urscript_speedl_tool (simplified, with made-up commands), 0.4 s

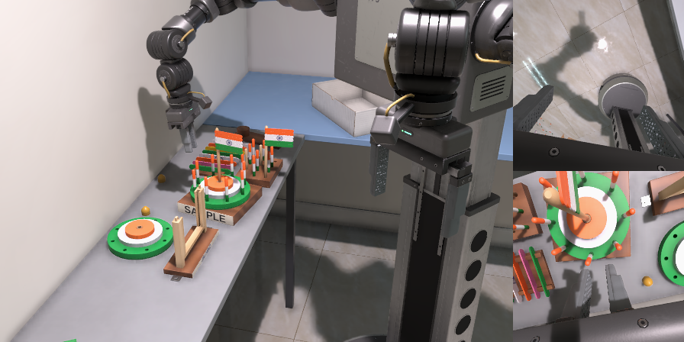R -196 730 1511, 14 99 -5, -31 0 -95, 20. L 189 402 652, 0 100 0, -56 0 83, 110. Base. Camera 908, -1 47 88, 100 2 0

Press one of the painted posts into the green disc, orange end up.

right: speedl(in_tool([0.070, -0.130, -0.032, -0.21, 0.10, 1.27]), a=5)
right: rq_move(210)
left: speedl(in_tool([0.000, 0.000, 0.000, 0.00, 0.00, 0.00]), a=5)
left: rq_move(0)
set_base([0.000, 0.000, 0.000])
